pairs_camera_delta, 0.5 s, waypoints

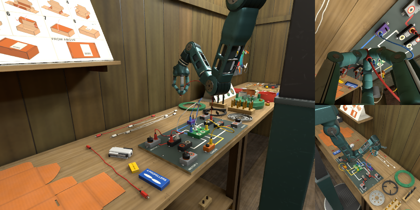R 137 -73 995, 3 99 15, 84 6 -54, 5, tips 0 -10 150, 10 6 151, -10 6 151. Base. Camera 396, -3 -96 -27

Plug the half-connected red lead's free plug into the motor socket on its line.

position x=+112 y=+17 z=+45 rotation rx=-7.0 ry=+16.9 rz=-7.5 grip=+19 thumb thumb_x=+0 thumb_y=+23 thumb_z=-15 index index_x=-31 index_y=-18 index_z=-27 middle middle_x=+32 middle_y=-18 middle_z=-27 | base forward=+0 left=+0 turn_left=+0.0
